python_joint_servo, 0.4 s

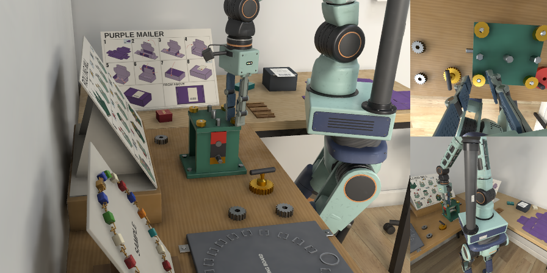R joints -27 7 12 132 -2 41 1, 294 212 175, 0 1 -100, 64 -77 -1, 35. Torso joints 389. Base. Camera 193 1386 633, 14 -90 -41, -99 -16 3
arm.servo_j([-0.475, 0.130, 0.206, 2.296, -0.028, 0.709, 0.012])
arm.gripper.move(0.035)
torso.move(0.389)
base.move(0.000, 0.000, 0.000)

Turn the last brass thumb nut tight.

arm.servo_j([-0.481, 0.135, 0.196, 2.289, -0.023, 0.718, -0.881])
